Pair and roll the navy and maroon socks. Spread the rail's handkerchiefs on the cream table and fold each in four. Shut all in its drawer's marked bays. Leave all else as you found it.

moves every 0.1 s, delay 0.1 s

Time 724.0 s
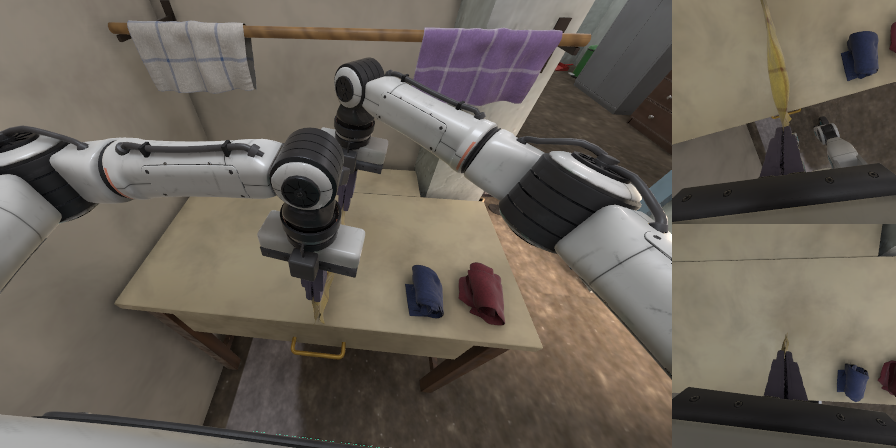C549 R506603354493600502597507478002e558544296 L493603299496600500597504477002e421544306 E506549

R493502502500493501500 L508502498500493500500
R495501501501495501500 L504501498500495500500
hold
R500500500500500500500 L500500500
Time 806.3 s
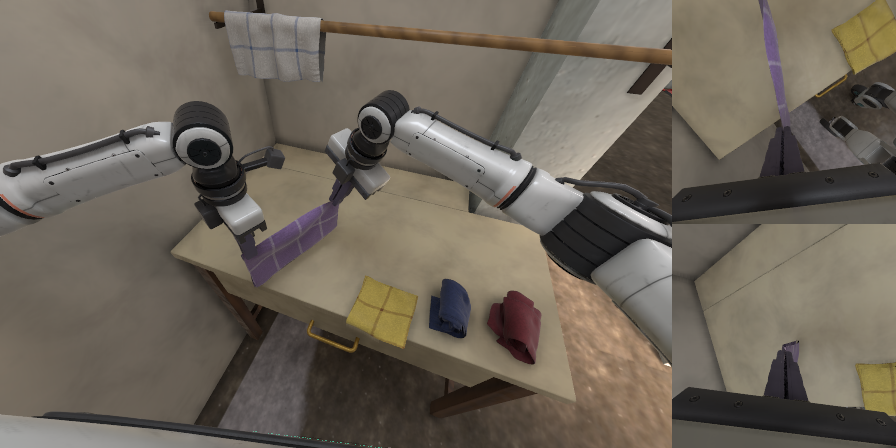C549 R501606362473592530561540432002e574554292 L458606323494600506567508426002e394549291 E506549

R488502507501487502500 L508502493500487500500e505500504
R488502507501488501500 L509502493500487500500
R489502508501488501500 L509502494500488500500
R490502508501489502500 L508503494500489500500
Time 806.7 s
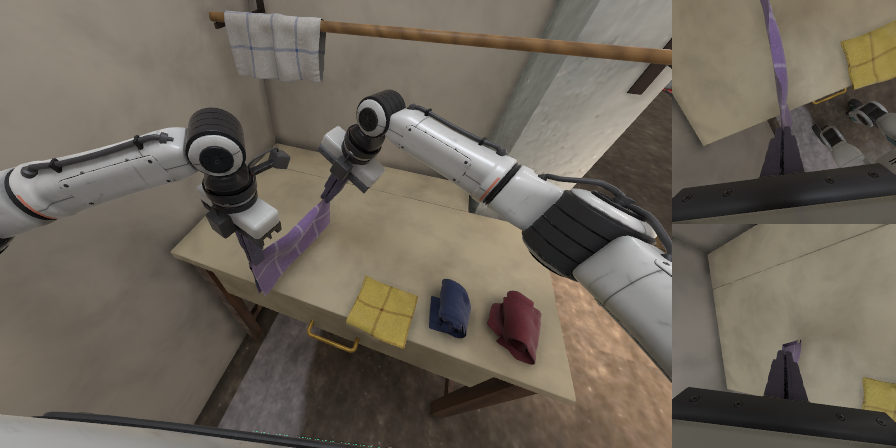C549 R495606366464590524574543448002e569554293 L462606320493600505582509443002e397550293 E506549

R490503507501490502500 L508503494500490500500e504497504
R490503506502490501500 L507503495500491500500e505492505
R491501506502491501500 L507502496500492500500e504495504
R493501506501493501500 L506501496499492500500
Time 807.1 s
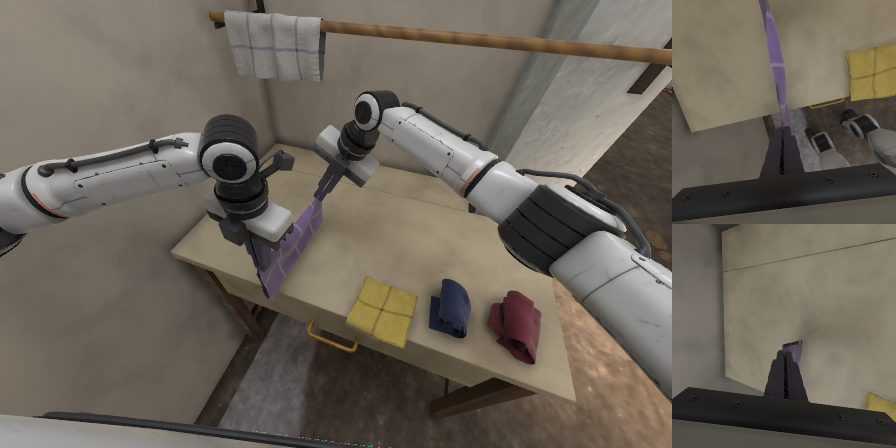C549 R491608369458589519580546462002e561552294 L466607317492600504590509457002e399549295 E506549

R496501503500496500500
R499501501
L500500500
hold
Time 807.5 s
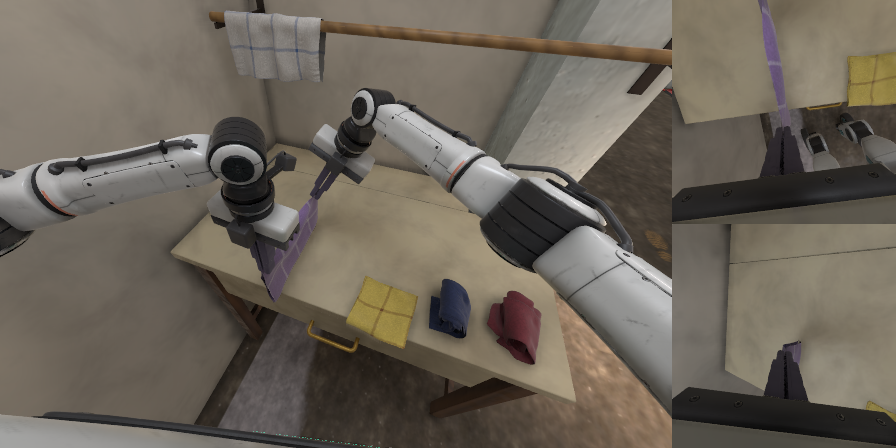C549 R489608370457589516583546468002e556551294 L467608316491600502593509463002e401549296 E506549

hold
hold
hold
hold
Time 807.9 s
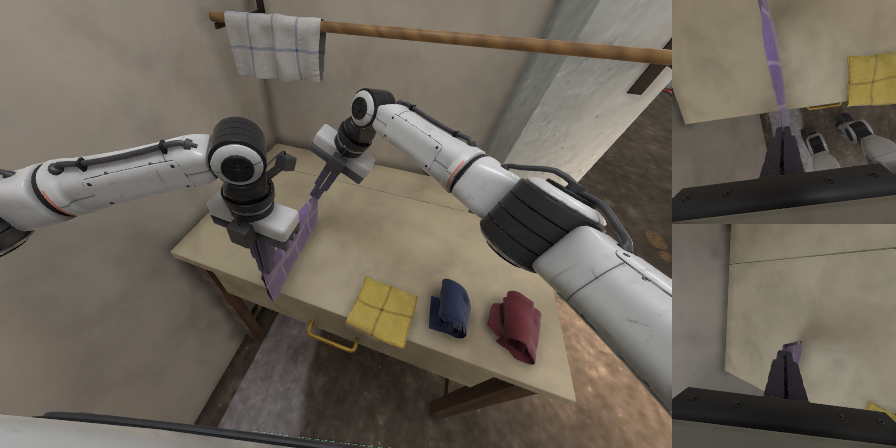C549 R489608370457589517583546468002e556551294 L467608316491600502593509463002e401549296 E506549

hold
hold
hold
hold
